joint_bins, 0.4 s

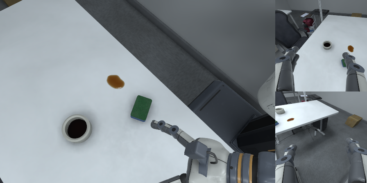R joints 3 86 15 53 -60 11, 604 -30 216, 49 66 -56, 83 -55 8, 126, tips 0 -75 146, 12 74 147, -12 74 147. L joints 84 105 22 41 -71 25, 260 700 352, 67 43 -61, 42 -89 -17, 120, tips 0 68 148, 12 -69 148, -12 -69 148. Torso joints 616. Camera 270 745 726, 25 -30 -92, -68 -73 5

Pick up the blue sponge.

128 128 128 128 128 128 255 128 128 128 128 128 128 128 128 128 106 127 122 95 123 109 228 128 128 126 128 129 126 128 129 126 128
